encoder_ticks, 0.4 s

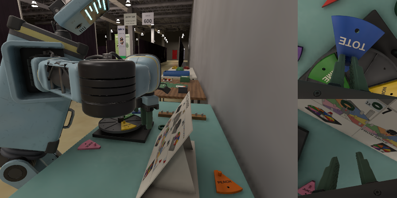R joints 111 72 -90 133 -91 89 56, 362 -306 169, 1 0 -100, 9 -100 0, 32. L joints 105 24 -95 105 81 -83 -100, 445 59 101, 3 -2 -100, -4 -100 2, 10. Torso joints 446. Base. Camera 135 -846 433, 39 88 -27, 92 -40 0
3310,2865,1027,3556,1008,3065,2683,32,3248,2323,969,3244,2965,1104,905,10,446,0,0,2048

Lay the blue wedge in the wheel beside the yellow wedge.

3310,2865,1027,3556,1008,3066,2684,32,3246,2221,940,3298,2936,1114,720,0,445,0,0,2048
